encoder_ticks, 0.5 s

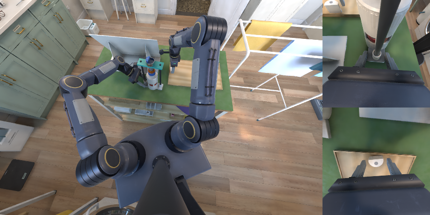R joints 4 50 -11 75 -14 52 -76, 567 -307 38, 0 0 -100, 95 -30 0, 62. L joints 6 81 37 56 -16 69 -102, 524 -71 18, -39 -59 -70, -83 55 0, 51. Torso joints 529. Base. Camera 28 -20 698, 36 -13 -92, -34 -94 0
2098,2621,1919,2902,1892,2637,1186,62,2112,2973,2471,2688,1864,2834,892,51,529,0,0,2048

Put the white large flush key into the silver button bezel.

2098,2622,1919,2901,1892,2639,1185,33,2111,2974,2469,2688,1863,2832,893,41,529,0,0,2048
